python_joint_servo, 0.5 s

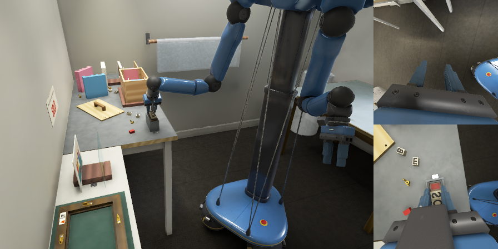R joints 34 11 90 -28 -98 82, 382 -541 96, -23 -40 -89, -87 50 0, 27. L joints 30 -13 137 0 -94 115, 381 391 210, 43 25 -87, -46 -77 -45, 44. Torso joints 806. Base. Camera 1226 433 717, -67 -56 -49, -65 76 2
right.servo_j([0.586, 0.193, 1.567, -0.487, -1.708, 1.424])
right.gripper.move(0.027)
left.servo_j([0.530, -0.232, 2.390, 0.000, -1.636, 2.016])
left.gripper.move(0.044)
torso.move(0.806)
base.move(0.000, 0.000, 0.000)

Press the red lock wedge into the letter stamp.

right.servo_j([0.587, 0.192, 1.568, -0.482, -1.709, 1.423])
right.gripper.move(0.044)
left.servo_j([0.529, -0.233, 2.392, 0.000, -1.636, 2.016])
